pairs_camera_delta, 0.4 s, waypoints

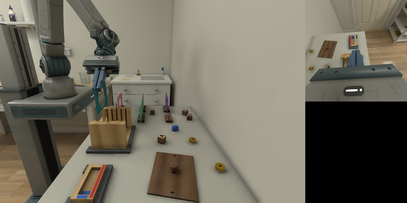R -174 -45 470, 0 86 -51, -100 0 -1, 2. Base. Camera 316, 1 -95 -32

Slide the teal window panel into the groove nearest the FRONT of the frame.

position x=-3 y=+11 z=+2 rotation rx=-0.1 ry=+0.0 rz=+0.1 grip=-2 | base forward=+0 left=+0 turn_left=+0.0
